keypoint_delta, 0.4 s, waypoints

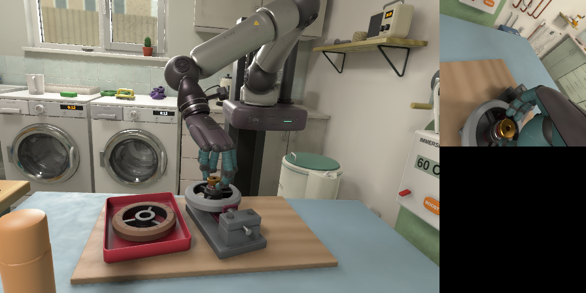R 6 229 544, -1 100 -1, 69 1 -73, 34, tips 15 21 125, 24 70 125, 6 71 125, -10 40 59, -22 41 54. Camera 330, 2 28 96, 100 -7 0

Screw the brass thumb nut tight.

R498500502491501451513501552t499501499i500500500m500500500r500500501l501499501
